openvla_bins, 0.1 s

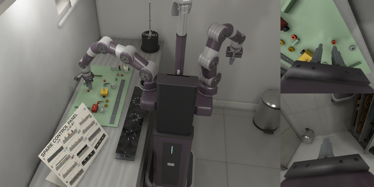R 604 -209 1879, 6 57 82, -99 -9 14, 0. L -381 -51 2117, 3 72 69, -53 -57 62, 32. Base. Camera 2309, -3 -72 -69

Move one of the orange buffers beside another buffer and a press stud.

128 128 128 128 128 128 0 126 126 131 128 128 128 87 128 128 128
